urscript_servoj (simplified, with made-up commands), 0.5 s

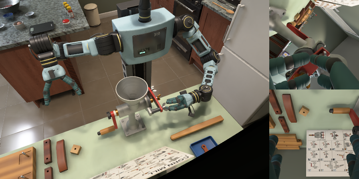R joints 115 122 -72 125 100 -99 -86, 300 -490 292, 50 0 -87, 0 100 0, 112, tips 19 -66 131, 19 66 131, -19 66 131, -19 -66 131. L joints 35 33 -52 98 -49 44 -42, 446 -65 153, -1 -100 0, 64 -1 77, 0, tips 1 0 132, 19 -13 106, -19 -13 106, -19 13 106. Torso joints 702. Base. Camera 835 -348 832, -62 21 -76, 37 93 -5
right: servoj([2.0094, 2.1300, -1.2631, 2.1847, 1.7429, -1.7360, -1.4989])
right: rq_move(0)
right: set_thumb([0.019, -0.066, 0.131])
right: set_index([0.019, 0.066, 0.131])
right: set_middle([-0.019, 0.066, 0.131])
right: set_ring([-0.019, -0.066, 0.131])
left: servoj([0.6121, 0.5691, -0.9019, 1.7044, -0.8613, 0.7661, -0.7285])
left: rq_move(255)
left: set_thumb([0.001, 0.000, 0.132])
left: set_index([0.019, -0.013, 0.106])
left: set_middle([-0.019, -0.013, 0.106])
left: set_ring([-0.019, 0.013, 0.106])
set_torso([0.702])
set_base([0.000, 0.000, 0.0000])

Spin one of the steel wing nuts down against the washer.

left: servoj([0.6167, 0.5630, -0.9076, 1.7038, -0.8682, 0.7579, -0.7234])
left: set_ring([-0.019, 0.013, 0.107])
